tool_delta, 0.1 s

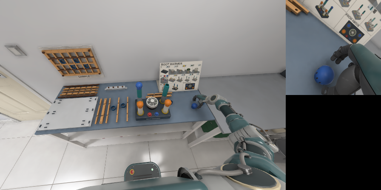R 477 721 471, 0 100 0, -9 0 100, 64, tips 15 7 124, 23 86 125, 6 86 125, -10 40 66, -21 39 59. Base. Camera 787, 0 78 62, 100 0 0

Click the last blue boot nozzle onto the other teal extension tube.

R500501520500500500499t500500500m500500500r500500500l500500500 B500500500
